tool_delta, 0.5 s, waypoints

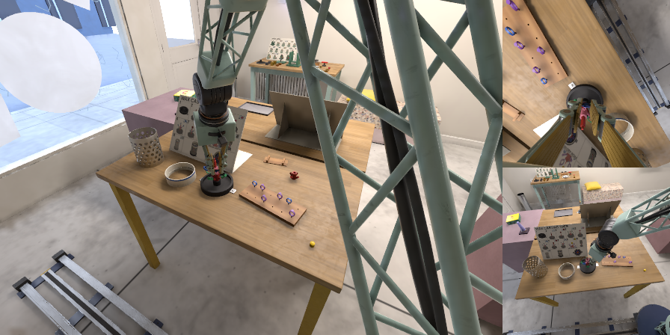R -133 508 689, -8 97 23, -95 -1 -30, 21. Base. Camera 651, 0 59 81, 100 0 0

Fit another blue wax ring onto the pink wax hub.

R497499506500499500479 B500500500
